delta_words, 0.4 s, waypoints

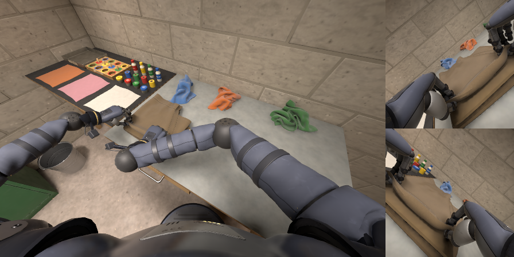R -156 506 333, 12 91 39, 29 -41 87, 4, tips 13 33 124, 21 51 126, 7 53 127, -13 48 122, -28 49 109. L -325 505 431, 27 92 29, -62 39 -68, 3, tips 17 -32 124, 22 -49 125, 4 -49 124, -13 -47 122, -28 -88 110. Base. Head 0 53. Camera 1364, 0 80 61, 100 0 0

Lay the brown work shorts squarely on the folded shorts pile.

R left 4 down 6 near 7 tipnear 1 tipleft 1 close 4t506535484i498478490m499487493r500500500l500501500 L left 4 down 7 near 7 tipnear 1 tipleft 1 close 3t502469486i497520490m500505497r500500500l501500500 B500500500 E500500
